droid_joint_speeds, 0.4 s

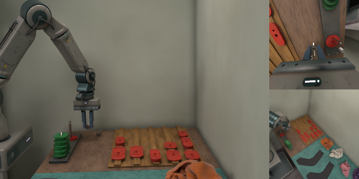R joints 2 30 38 122 -31 37 -25, 422 205 78, 0 0 -100, -99 13 0, 20. Torso joints 497. Base. Camera 647 -1321 478, -1 99 -16, 100 0 -3

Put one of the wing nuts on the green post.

[0.93, -0.25, 0.84, 0.28, -0.01, 0.20, -1.83, 0.91, -0.001, 0.000, 0.000, 0.000]
